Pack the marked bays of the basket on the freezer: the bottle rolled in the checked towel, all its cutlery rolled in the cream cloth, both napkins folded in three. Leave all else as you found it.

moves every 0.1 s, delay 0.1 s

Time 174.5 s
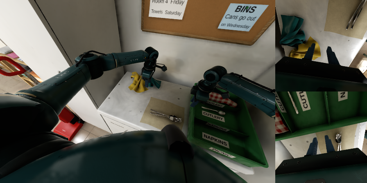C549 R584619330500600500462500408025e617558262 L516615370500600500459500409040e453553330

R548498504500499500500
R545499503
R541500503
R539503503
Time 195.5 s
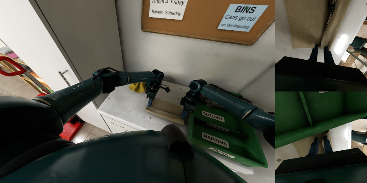C549 R568638319489596474462472412023e608568267 L520640344488596474462472412022e462566324

R505502512512500495500 L505502512512500495500
R506502513512499495500 L506501513511500495500
R507502514511500495500 L506500514511500495500
R506501514510500496500 L507499514510500495500
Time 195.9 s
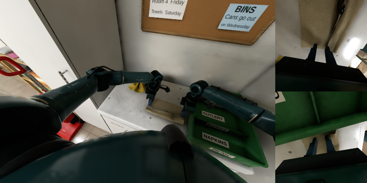C549 R570639324497600491461491408027e610567265 L522640349496599491461490409027e458565325

R505499513507500497500 L505498513507500497500
R504497511504500498503 L505496511503500498503
R504494510 L504494510
R504492509 L504492509
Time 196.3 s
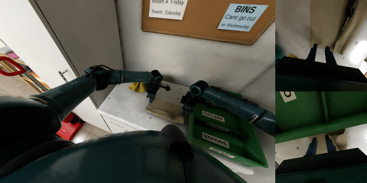C549 R572638329501600500461500408030e609567266 L524639354500600499461499408030e458564326

R504489508 L504489508
R503488507 L504488507
R502492505 L502491505501500500500
hold
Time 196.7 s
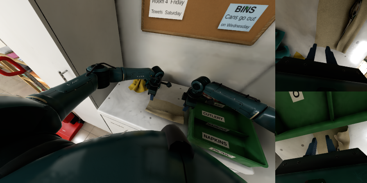C549 R574634333501600500461500408030e609565267 L526635357500600499461499408030e460562326

R500500500
hold
R500502500 L501502500
R501510501 L501509499
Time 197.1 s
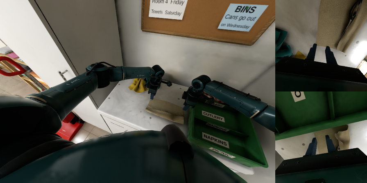C549 R574634333501600500461500408030e609565268 L526635358500600500461500408030e460562326

R502519502500500501500 L502517498
R503525502 L502521498
R502523502 L502519498500499500500
R501515501 L501512499
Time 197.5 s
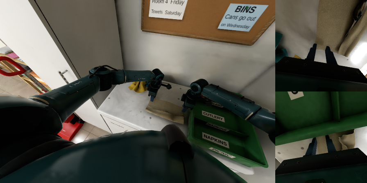C549 R575643334500600500461500408030e607569268 L527642357500600500461500408030e463566324

R501505500500499500500
R500500500
L500500500500500500497
hold
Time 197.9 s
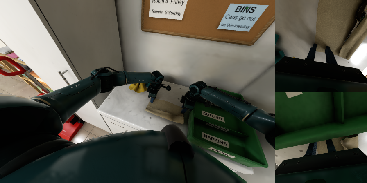C549 R575644334500600500462500408030e606569268 L527643357500600500461500408027e463566324

R500501500 L500502500
R500503500 L500503499
R500504500 L500504499
R500504500
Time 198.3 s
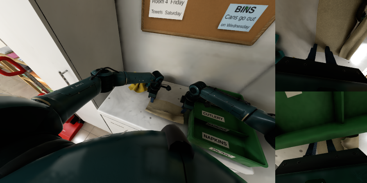C548 R575645334500600500462500408030e606570268 L527643357500600500461500408027e463566324

R500504500 L500504500499500500503
R501504500
R501505500
hold
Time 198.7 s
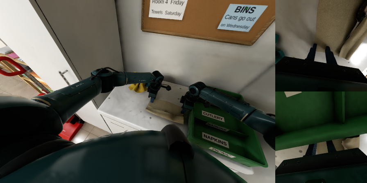C548 R575645334500600500462500408030e606570268 L527643357500600500462500408030e464566324

hold
R500504499500500500495 L499504499500500500495
R500504498 L499504498
R499504497500500500490 L498504497499501500490
R500504497 L498504497
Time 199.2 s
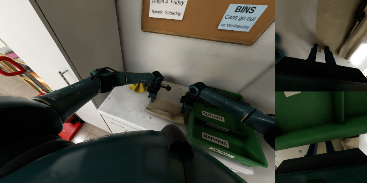C548 R574645333500600500462500408020e606570268 L527643356500600500461500408020e463566324

R500504497500501500495 L498504497500500501495
R499504496 L498504496
R499504496500500500495 L498504496499500500495
R499504496 L498504496499500500500
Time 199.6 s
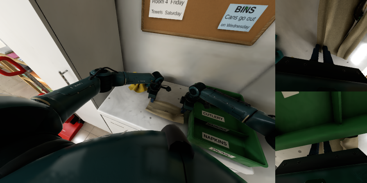C548 R574645332500600501461500408010e607570267 L526643355500600500461500408010e462566324

R499504496499500500495 L498504497499500500495
R499504495499500500495 L497504496499500500495
L498504497
hold
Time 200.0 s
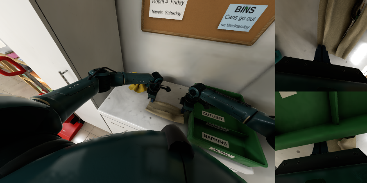C548 R573645331500600500461500408002e607570266 L526643354500600500461500408002e460567325

hold
R500504498
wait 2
R500495497 L498496498
R499486496 L498488497500499501500
R498480496502500498500 L498483496503499500500
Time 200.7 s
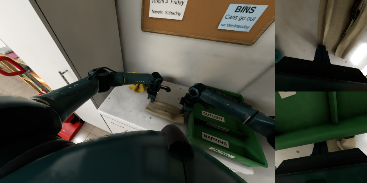C549 R573644330500600500461500408002e608569265 L525642353500600500461500408002e459565325

R497481493505501497500 L497482493505500498500
R496483490508500497500 L495485489507500497500
R494486488509500496500 L495488487509500496500
R493492486509500496500 L494493485509500496500
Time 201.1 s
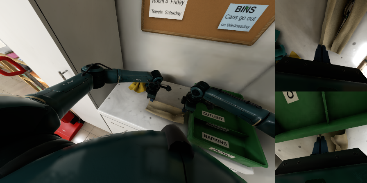C549 R571635326504599510461511408002e613567261 L524635349504599510462511408002e451562327

R493497485509500496500 L493497484509500496500
R493499484510500496500 L493499483509500496500
R492499482510500495500 L493501481509500496500
R492499483509500496500 L492501482509500496500
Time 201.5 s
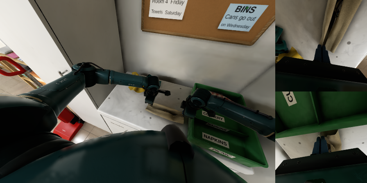C549 R568634320510597524462526411002e617568255 L521634342509597524463525411002e443563327

R492501483508500496500 L492502482509500496500
R492502484508500497500 L493504483508500497500
R492504483508500497500 L493506483507500497500
R493504484508500497500 L493507483507500497500
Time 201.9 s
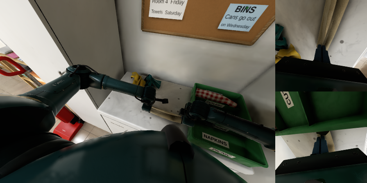C549 R565635313514593534464537414002e618570250 L518635336514593534464537414002e438565326

R492504484507500496500e500506494 L493507483507500497500
R492503484507500496500 L493506483507500497500
R492504485507500497500 L493505484507500497500
R495503490 L496504489
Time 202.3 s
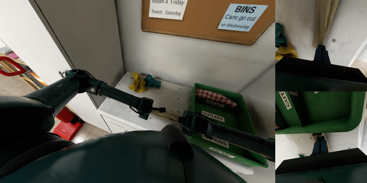C549 R562636306519588543466547419002e617574248 L515638329518588543466547419002e435570323

L498502496
R500500500
hold
hold
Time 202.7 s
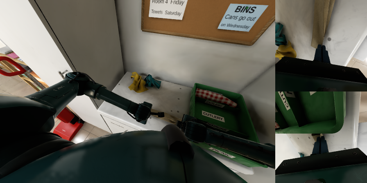C549 R561637305519587545466549420002e617574247 L514639327519587545466549420002e435570323

R500499500497500501519 L500498500497500501519
R500497500494500503528 L500496500494500503528
R498494500489500505500 L499493500490501505500
R497493500486500506519 L500492499486501506520
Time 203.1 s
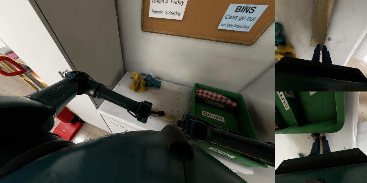C549 R561636305517590540465544417019e618572248 L514637327516590540465544417018e435568324

R496494501484500507500 L501492500484500506500
R496495502484500507505 L502493500484500507506
R496495504484500507500 L503494502484500507500
R496496505484500507503 L504495503484500507503
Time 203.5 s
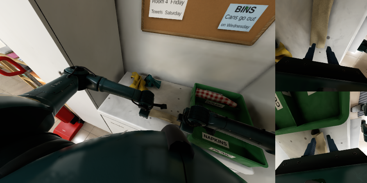C549 R560633305508598519462521410037e617569253 L514634327508598519462520410037e438564326

R496496507484500507500 L505496504484500507500
R495497508484500507504 L506496504484500507504
R495497510484500507500 L508497506484500507500
R495498509485500507500 L508498506485500506500
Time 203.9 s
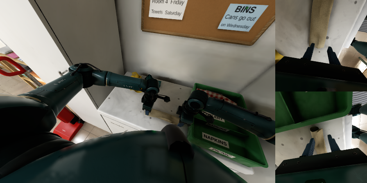C549 R558632308498600496461495408044e613569260 L517632328498600495461495408044e446563327

R497499507490500504500 L506498504491500504500
Re497497506
R499500500500500500500
hold
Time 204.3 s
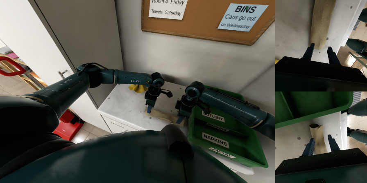C549 R557631311494598484462483409044e611568264 L519632330493598484461483409044e450563327

L499502501
R496504504501500500500 L493509502502500499500
R492508508502500500500 L488517504504500498500
R491510508502500499500 L487519504505500498500
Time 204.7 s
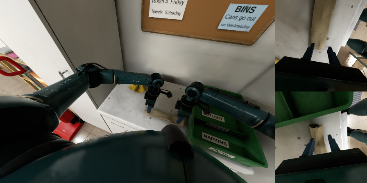C549 R555632312493599485462484409044e609569265 L517634330494599486461485409044e447564327

R493510505502500499500 L491517502504500498500
R495511502 L495515499503500498500
R496510499501500500500 L497513498503500498500
R497507497 L497508497
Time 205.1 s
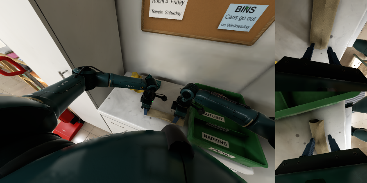C549 R553637313494599487461486409044e607571266 L514641331497600492461491408044e444567326

R497503495 L497504495501500500500
R497501492 L496502493501499500500
R496501490 L496501490
R496500489 L496500490500500500500
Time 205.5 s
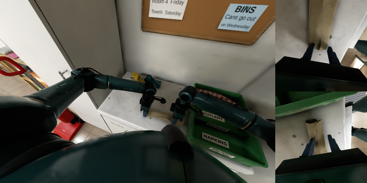C549 R551638310494599487461486409044e608572264 L512643328498600494462493408044e442567325

R495500490 L496500490
R496500490 L496501490
R496501490 L496501490
R496501490 L495500490
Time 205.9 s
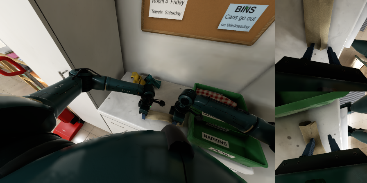C549 R550638306494599488461486409044e608573263 L511643325498600494461493408044e440568325

R495501490 L495500490
R495502491 L496501491
R496503492 L496501491
R497505492 L496501490
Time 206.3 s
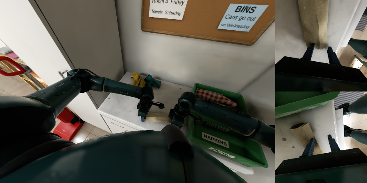C549 R548639302494599487461486409044e609574262 L509643321498600494461494408044e438568325

R497507492 L495501490
R496506492 L495500490
R496503492 L495499491
R497499494 L497496492
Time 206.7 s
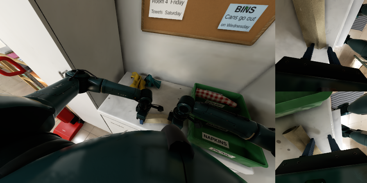C549 R546641299494599487461486409044e609575260 L507643317497600494461494408044e436568324

R498494496 L498491496
R498483498 L498482499e496488504
R498475499 L497477500
R499481500 L498484500
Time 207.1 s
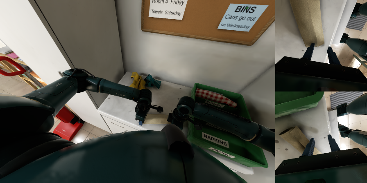C549 R545636297494599488461486409044e610573261 L506638315498600494461494408044e434565325

hold
hold
L500500500
R500500501500499500497 L499499500500500500497
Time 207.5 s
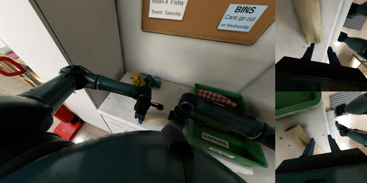C549 R545633297494599487461486409044e610573261 L505635315497600494461493408044e434564325

R501498506502496499500 L497496503501498500500
R502497512504493499494 L494494507502495500500
R503496516505491499500 L491493508502494499500
R504496516504490498497 L491492508502494499497
